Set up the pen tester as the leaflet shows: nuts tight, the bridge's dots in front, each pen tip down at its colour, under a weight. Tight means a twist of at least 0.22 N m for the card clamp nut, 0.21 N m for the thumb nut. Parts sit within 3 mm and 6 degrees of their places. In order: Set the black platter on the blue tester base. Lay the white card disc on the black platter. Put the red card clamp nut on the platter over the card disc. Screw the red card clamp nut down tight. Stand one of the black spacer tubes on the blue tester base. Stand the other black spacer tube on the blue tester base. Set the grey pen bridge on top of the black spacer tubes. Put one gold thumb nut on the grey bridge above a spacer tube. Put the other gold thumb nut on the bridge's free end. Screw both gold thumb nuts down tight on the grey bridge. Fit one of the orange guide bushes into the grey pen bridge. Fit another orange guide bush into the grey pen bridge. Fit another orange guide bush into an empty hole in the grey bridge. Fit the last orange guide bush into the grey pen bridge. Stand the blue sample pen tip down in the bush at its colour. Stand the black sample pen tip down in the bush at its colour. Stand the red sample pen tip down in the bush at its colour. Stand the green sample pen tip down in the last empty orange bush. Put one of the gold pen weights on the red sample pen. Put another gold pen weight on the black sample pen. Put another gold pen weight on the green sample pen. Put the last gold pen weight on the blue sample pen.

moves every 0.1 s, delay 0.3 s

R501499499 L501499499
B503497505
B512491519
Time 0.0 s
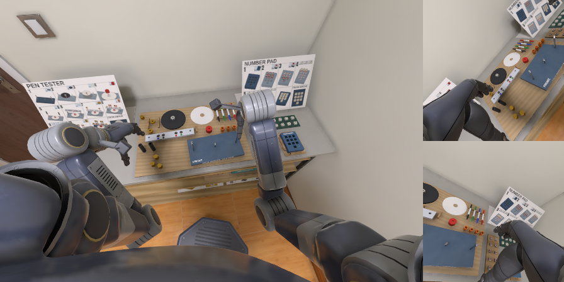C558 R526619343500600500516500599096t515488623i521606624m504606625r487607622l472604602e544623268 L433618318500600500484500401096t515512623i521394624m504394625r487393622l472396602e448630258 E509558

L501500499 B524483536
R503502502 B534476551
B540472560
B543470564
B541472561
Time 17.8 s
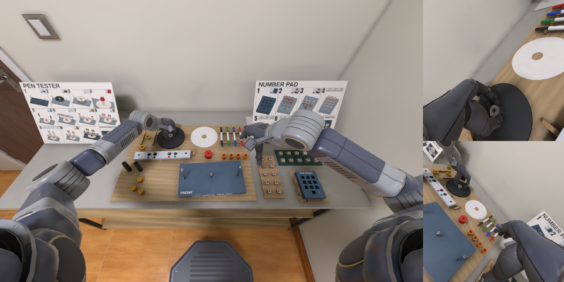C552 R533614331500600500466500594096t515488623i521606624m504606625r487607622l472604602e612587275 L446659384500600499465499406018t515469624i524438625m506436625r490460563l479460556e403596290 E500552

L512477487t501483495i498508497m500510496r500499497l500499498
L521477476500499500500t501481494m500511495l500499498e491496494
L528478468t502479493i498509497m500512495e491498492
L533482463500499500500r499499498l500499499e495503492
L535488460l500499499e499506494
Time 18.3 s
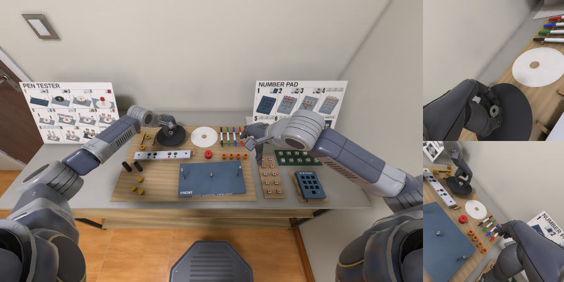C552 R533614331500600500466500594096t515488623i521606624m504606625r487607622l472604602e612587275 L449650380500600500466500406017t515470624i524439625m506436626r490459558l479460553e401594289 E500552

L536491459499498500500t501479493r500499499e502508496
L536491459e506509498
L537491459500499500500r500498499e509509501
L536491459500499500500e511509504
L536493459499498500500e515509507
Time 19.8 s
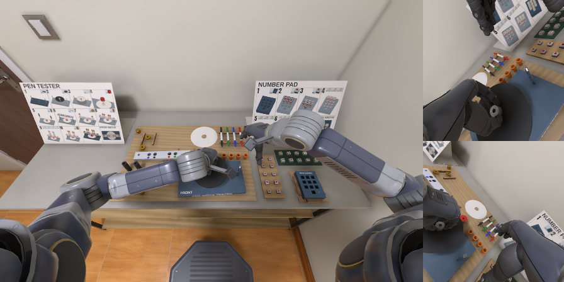C552 R533614331500600500466500594096t515488623i521606624m504606625r487607622l472604602e611587276 L498642325500600500472500404017t515470624i523438625m506436626r490457556l478458551e414607288 E500552

L500499499
hold
L500501500499500500500
L500504501498500500500
L501505501498500501500
L501504500498500501500
L500503500t500479493
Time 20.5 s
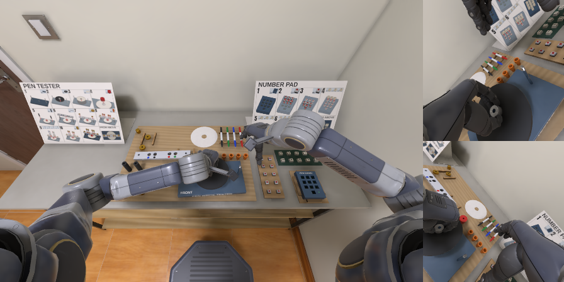C552 R533614331500600500466500594096t515488623i521606624m504606625r487607622l472604602e611587276 L499643325500600499472499404017t515470624i523438625m506436626r490457556l478458551e415607288 E500552

L499503499
L499504499
L499504499
L499503499
L500503499
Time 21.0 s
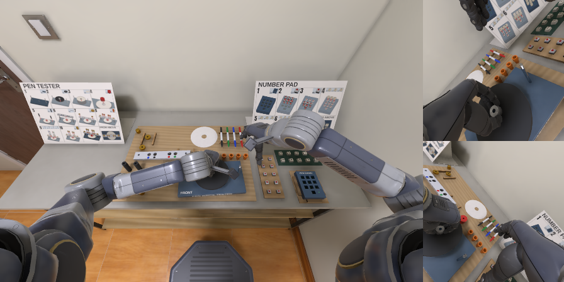C552 R533614331499600500466500594096t515488623i521606624m504606625r487607622l472604602e611587275 L499646325499600496472496404017t515469624i523439625m506436626r490457556l478458551e415608288 E500552

L500503499
L500503499
hold
hold
L499507499e498499500
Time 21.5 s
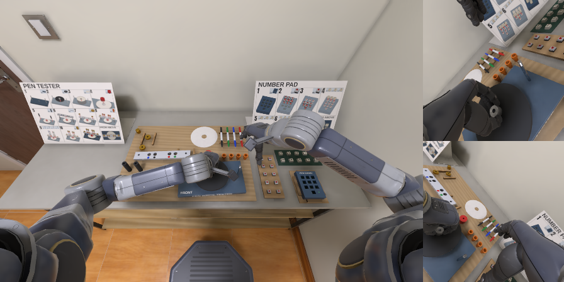C552 R533614331500600500466500594096t515488623i521606624m504606625r487607622l472604602e611587276 L499648325499600496472496404017t514470624i523439625m506436626r490457556l478458551e415609287 E500552

L499514499
L500515499
L500511499
L499506499
hold
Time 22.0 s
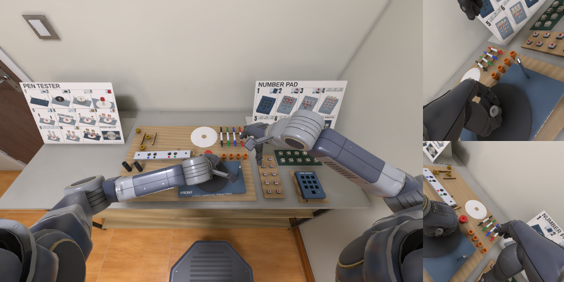C552 R533614331500600500466500594096t515488623i521606624m504606625r487607622l472604602e611587276 L499652325499600496472496404017t514470624i523439625m506436626r490457556l478458551e415609287 E500552

hold
L499502499t501481494i499505498m500510497
Lt501493499i500493502m500515490r500500501
Lt500514503i499476504m499523473r500501502l500501501
Lt499531501i493466502m499520460r500502506
Lt499536497i494462498m499517457r500502508l500501504
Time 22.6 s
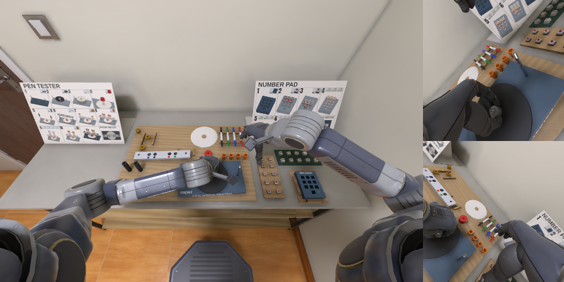C552 R533614331500600500466500594096t515488623i521606624m504606625r487607622l472604602e611587276 L499655325499600497472497404017t514470624i523439625m506437625r490457556l478458551e415610285 E500552

Lt501526496i497474497m501502475r500501504l501502507
Lt501514497i497484495m501500490r500500502
Li497485495m501500495r500500502l501501504
Li497485495
Li498490496r500500502
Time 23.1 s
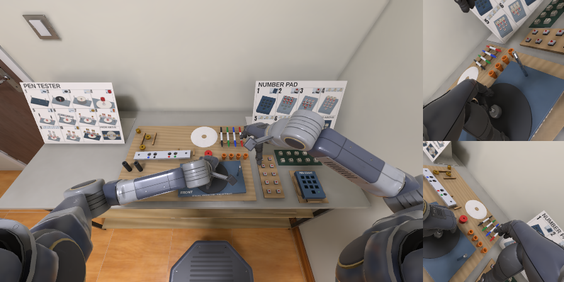C552 R533614331499600500466500594096t515488623i521606624m504606625r487607622l472604602e611587276 L499655325500600497472497404063t514509624i517405627m506457578r490459563l478461557e415610286 E500552

Lt500492501i500510502r500501501
Lt501488501i501515503
Lt500486501i501516503
Lt500489496i501517493
Lt500489490i501516489
